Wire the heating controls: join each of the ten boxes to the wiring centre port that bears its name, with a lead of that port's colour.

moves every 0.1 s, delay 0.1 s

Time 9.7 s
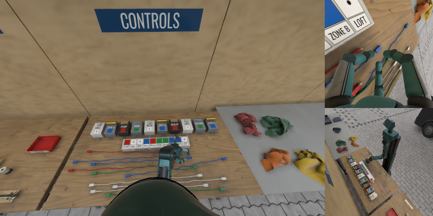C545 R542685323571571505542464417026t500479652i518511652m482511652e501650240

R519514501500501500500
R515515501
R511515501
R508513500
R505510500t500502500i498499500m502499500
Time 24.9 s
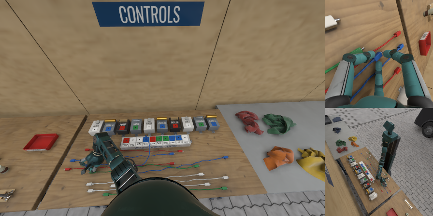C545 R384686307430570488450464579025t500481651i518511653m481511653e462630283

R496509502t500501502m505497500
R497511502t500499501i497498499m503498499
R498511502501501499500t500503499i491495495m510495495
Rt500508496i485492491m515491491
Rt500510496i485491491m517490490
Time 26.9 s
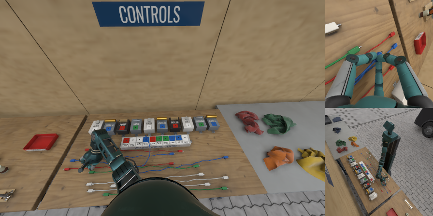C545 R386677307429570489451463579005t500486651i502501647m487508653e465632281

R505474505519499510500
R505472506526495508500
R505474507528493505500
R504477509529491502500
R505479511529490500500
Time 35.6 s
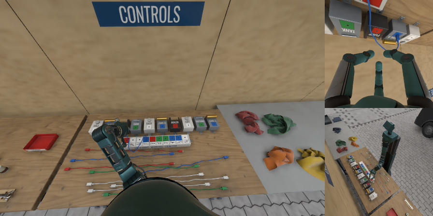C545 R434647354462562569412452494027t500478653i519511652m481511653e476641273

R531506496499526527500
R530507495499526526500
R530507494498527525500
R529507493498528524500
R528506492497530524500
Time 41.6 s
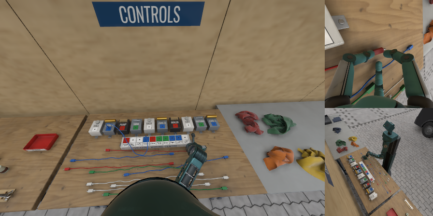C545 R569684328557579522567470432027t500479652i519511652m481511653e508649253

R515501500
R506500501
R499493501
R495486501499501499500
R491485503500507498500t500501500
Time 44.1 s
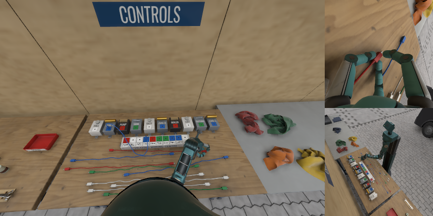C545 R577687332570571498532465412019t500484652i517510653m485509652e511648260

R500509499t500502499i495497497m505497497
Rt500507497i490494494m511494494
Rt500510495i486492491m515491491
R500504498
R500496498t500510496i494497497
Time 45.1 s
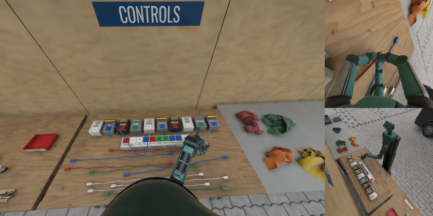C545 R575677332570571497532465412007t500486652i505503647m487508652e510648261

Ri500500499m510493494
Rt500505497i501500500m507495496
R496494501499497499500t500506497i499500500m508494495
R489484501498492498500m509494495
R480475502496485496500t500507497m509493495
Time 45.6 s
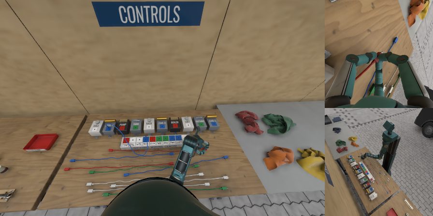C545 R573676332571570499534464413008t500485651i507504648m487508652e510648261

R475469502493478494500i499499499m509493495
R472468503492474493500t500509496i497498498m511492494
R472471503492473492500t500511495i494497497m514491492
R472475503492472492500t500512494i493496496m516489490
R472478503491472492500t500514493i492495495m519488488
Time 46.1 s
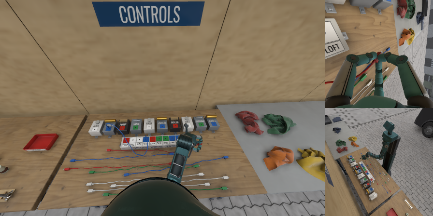C545 R561661334575563521560449438007t500486651i505503647m487508652e507649258

R471481503492472491500t500516491i491495494m521487486
R471483503493473491500t500517490i491495493m522486485
R471485503493473490500t500515492i495497497m518488488
R471488503493473490500t500516491i494496496m520486486
R471491503494473489500t500517490i494496496m521486485
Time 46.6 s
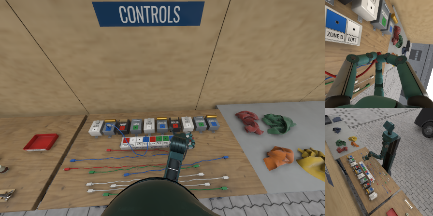C545 R545651336568555549570432479005t500486651i503501645m487507652e505649255

R471492504495473488500m521485485
R471494504496473487500m521485485
R471497504496474486500t500512494i500500501m515488490
R472498503496474486500i501500501m514488491
R472498503496474485500m514488491
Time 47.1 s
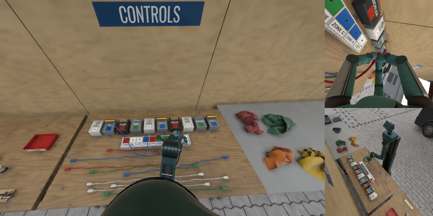C545 R530648338550547573554417516005t500486651i503502646m487507652e503650250

R473498504497475485500t499514492i498498498m517487488
R473499504497475484500t499512494i499499500m514488490
R474499504497475483500t499512494i499499500m514487490
R474498504497475483500t499512494m514487490
R474498504497476482500t499512494m514487490
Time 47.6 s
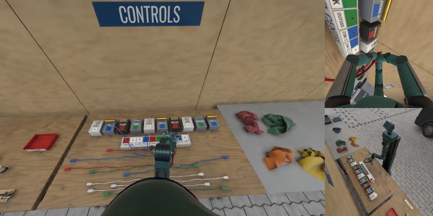C545 R515647340526540588517409537006t500486651i504502646m487507652e502650246

R473498504497476482500t499512494m514487490
R473498505497477481500t499512494i500499500m514487490
R473497505497477481500m514487490
R472497505497477480500t499512493m514487490
R471497506497478480500t499512493m514487490
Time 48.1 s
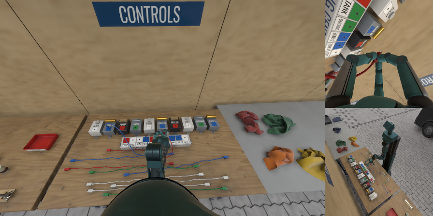C545 R501646342502541591470413539006t500486651i504502646m487507652e501650246

R470497506497478480500t499512493m514486490
R469496506497478480500t499512494i500499500m514486490
R467495506497479479500t499512494m514486490
R465495506498479478500t499512494m514486490
R463496506497479478500t499513494m514486490
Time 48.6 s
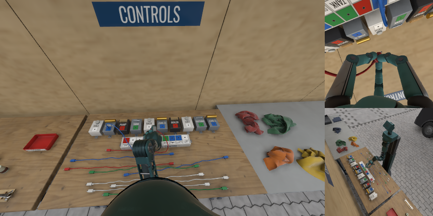C545 R484644345484548586429434524006t500486651i504502647m487507652e499649253

R461495506497480478500t499513493m514486489
R459495506497481478500t499513493m514486489
R457496506497481477500t499513493i500499500m514486489
R456497506496482476500t499513493m514486490
R456499507496482476500t499513493i501500500m514486490
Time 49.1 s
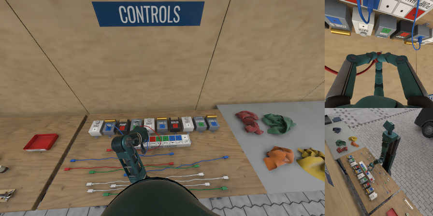C545 R464643348477561576405468497006t500486651i504502647m487507652e490647262

R457502508495483476500t499513493m514486490
R458506509495483476500t499513493m514486489
R459511512495484475500t499513493m514486490
R460517515495484475500t499513493m514486490
R463523518495486478500t499515492i497498499m516484488
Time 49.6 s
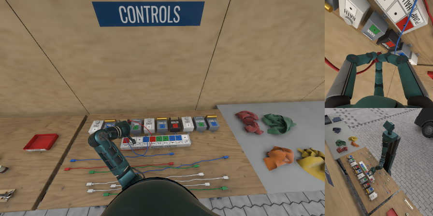C545 R442646352487575565405510469006t500486651i505503647m487507652e475641271

R468530522496488481500t499516491i495497498m518483486
R474533523497491487500t499518489i493495496m520482484
R481531521t499518489m520482484
R489524516t499518490m520482484
R495516510t499518490i495496496m520482484
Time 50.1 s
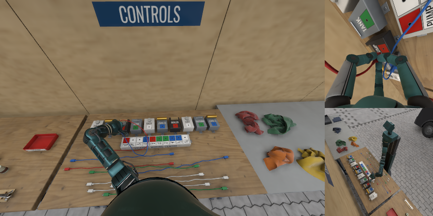C545 R429661362496581559416530454005t500487651i504502647m487507652e465634277

R498507505t499518490i495496496m520482484
Rt500512494m517490490
Rt500512495i495497497
R500500500
hold
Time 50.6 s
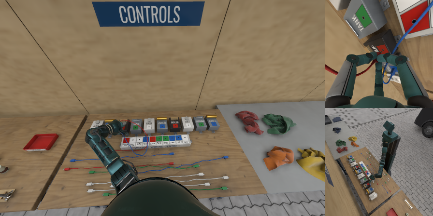C545 R427664364496581559416529454005t500486652i503502646m487507652e464633279

hold
hold
hold
R499504501
R498508502500500499500
R497510503
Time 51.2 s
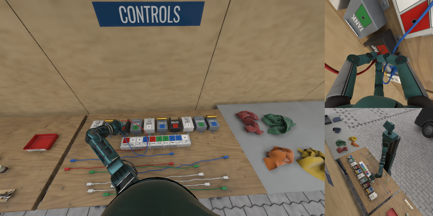C545 R427664365496581559416529454005t500486652i503502646m487507652e464633279

R497508504
R497506505
R497504505
R497503504
R497503503
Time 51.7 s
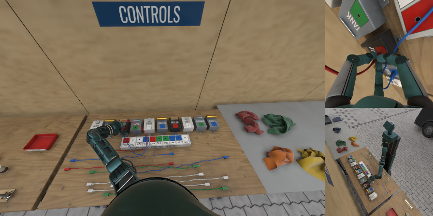C545 R426668367496581559416530454005t500486652i503502646m487507652e462631280

R498503503
R499503502
R500505500t500515492i493496496m520488488
R500507500t500517491i491495495m522487486
R500507500t500519490i489494493m524486484
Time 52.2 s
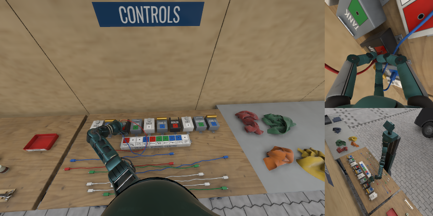C545 R425669368496580559416530454005t500486652i502501646m487507652e461630282

hold
hold
hold
hold
R500506501494500500500t500522487i486492489m528484480
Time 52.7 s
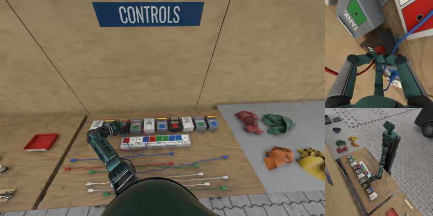C545 R425670368496580560416530454004t500486652i502501646m487507652e461630282

R501507501489500499500t500527483i481489484m534481473
R501509501488500499500t500528482i480488483m534480472
R500511500490500499500i480488482m534480471
R501512500
R501514500
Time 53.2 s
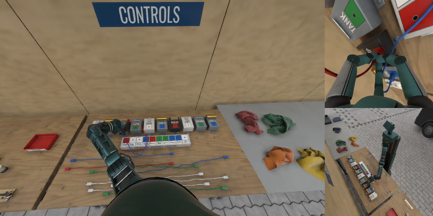C545 R425670368497587549416524451003t500487652i501501645m488507652e459627285

R501515501
R501516501
R501516501
hold
R500514502497500499500
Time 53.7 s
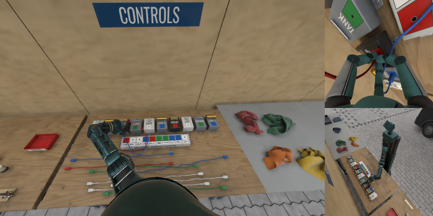C545 R425671368496587549416524451002t500487652i501500645m488507651e459627286

hold
R501512500
hold
hold
R501507500499500499500
R501503500500500500500t500527482i482490484m534481472
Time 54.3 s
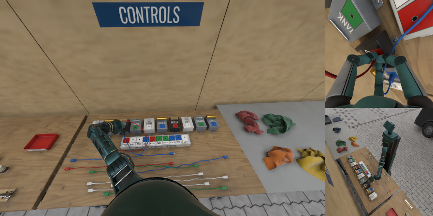C545 R425671368497587548416524451002t500487652i501500645m488507652e459626286

R501501500t500520488i489494491m526485481
R501500500t500504496i505503502m509495494
R501499500t500493500i516509507m495503500
R501498500t500492501i519511508m494504501
R501496500t500492501m493504501
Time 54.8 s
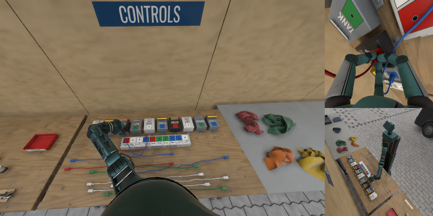C545 R425671367497587548416524451008t500485651i505503647m486508651e460627285

R500494499t500496501i507504502m495503501
R500490498t500499500m498501500
R500484496t500501500
R500477494m501499500
R500471492
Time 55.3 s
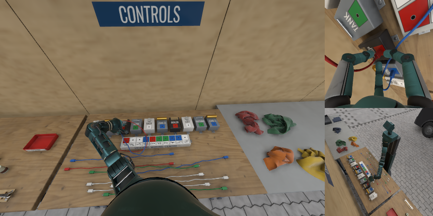C545 R425666366497587548416524451028t500478652i519511652m481511652e460627284

R500467492
R500466491500501501500i499500500
R500471486500504507500
R499478482500507515500
R500488483500511524500
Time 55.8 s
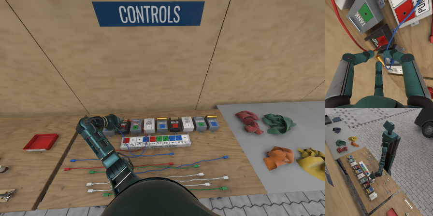C545 R425650360493587549413518454027t500478652i519511652m481511652e459627283

R501495486499514530500
R501500489499516532500
R500502491498517532500
R500505492497517532500
R499506493496517532500
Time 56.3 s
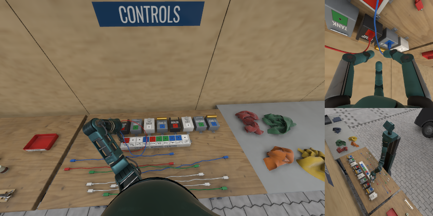C545 R424648354462576554407469479026t500478652i518511652m481511652e467634280

R499506493495518531500
R498506494493519530500
R498507493490520529500
R498507493488521528500
R498507493486521526500
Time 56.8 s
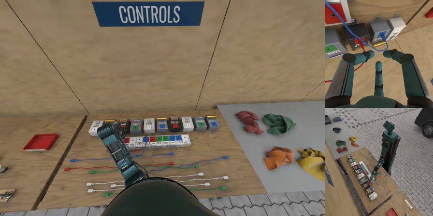C545 R423651351446558561435425513026t500478652i518511652m481511652e476640275

R498507493484521524500
R498506493482521523500
R499506492480522522500
R499505492478521521500
R500505491477521520500
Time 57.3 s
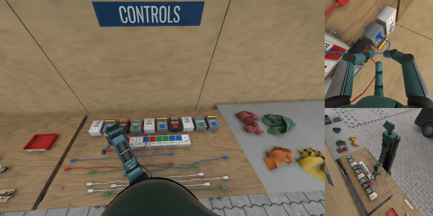C545 R422654347448555565482418555026t500478652i518511652m481511652e481642273

R500505491476520518500
R500506491475520517500
R501506492474520516500
R501506493473519516500
R500506493472519515500
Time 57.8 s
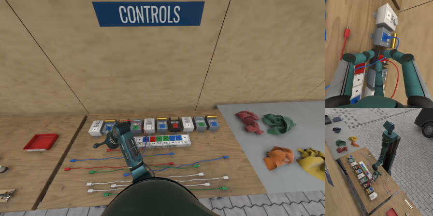C545 R422657343451565558524446581026t500478652i518511652m481511652e484642274

R500506494472519515500
R500507495472519514500
R500508495472518514500
R499508495472518514500
R499508496472518513500
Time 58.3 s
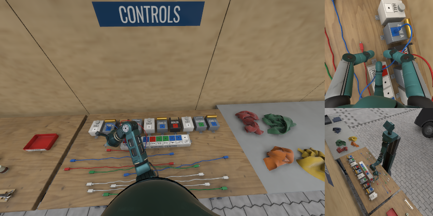C545 R422661339449578536562504579026t500478652i518511652m481511652e487642276

R499508496471518513500
R499509496471518513500
R499510496471518513500
R498509497472517513500
R498511497471517513500
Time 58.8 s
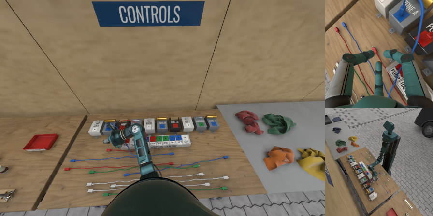C545 R421665336439578513575552541026t500478652i518511652m481511652e491643275

R497514496472517512500
R495521494479513509500
R493525492487509505500
R494522493494504502500
R496514496
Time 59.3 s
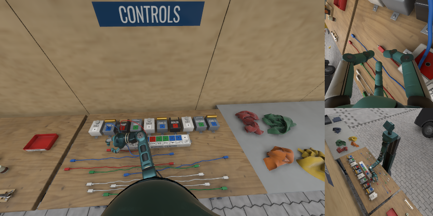C545 R418674333429570500570571500026t500478652i518511652m481511652e493645271

R498506499
hold
hold
R489510501500499501500
R478520502
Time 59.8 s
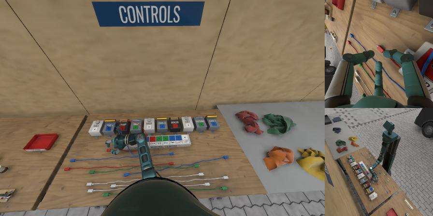C545 R417677332428570500570572500026t500478652i518511652m481511652e493645270

R478523502
R486519501
R492514500
R495509499
R498504500
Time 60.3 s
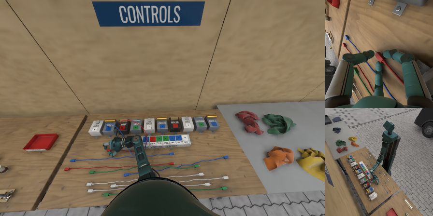C545 R410686333428569499569572500026t500478652i518511652m481511652e489643274

R499504500
hold
Rt500502500i499500501m501499501
Rt500504500i497498501m503498501
R499504500t500504500
